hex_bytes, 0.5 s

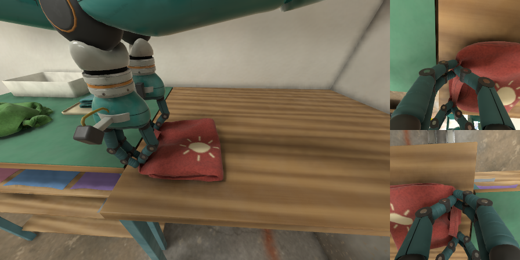R -122 214 196, 0 100 0, -100 0 4, 0, tips 0 -6 145, 12 5 147, -12 4 148. L -120 212 317, -1 100 0, 100 1 0, 0, tips 0 6 145, 12 -4 148, -12 -5 147. Base. Head 6 36. Camera 254, 0 58 81, 100 0 0

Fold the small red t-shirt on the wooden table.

8068577F9800800800BD380066484E80098C83F8009BE84280D7B1802800800800BEA800A558D98005AF89C8005CF89D800800800800800
